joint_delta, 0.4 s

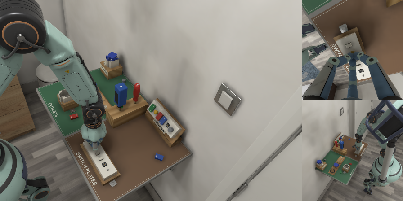R joints 9 22 132 4 19 35, 337 -55 871, 0 0 -100, 69 -73 0, 0, tips 0 -6 148, 7 4 148, -7 4 147. Torso joints 285. Base. Camera 164 -578 1776, 42 53 -74, 86 -49 14

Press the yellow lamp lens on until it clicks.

R500515497502488498500t500506497i494497497m506497497
